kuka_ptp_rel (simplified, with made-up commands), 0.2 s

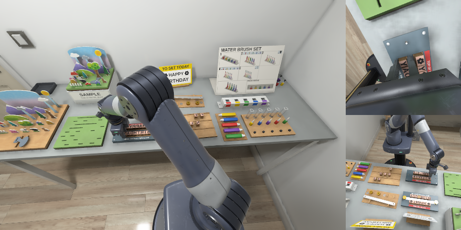R joints -46 50 74 0 56 137, 421 377 38, 0 0 -100, 100 0 0, 24. Torso joints 486. Base. Camera 16 149 685, 62 -5 -78, -7 -100 0

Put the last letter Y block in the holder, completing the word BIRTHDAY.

GRIP(34.0)
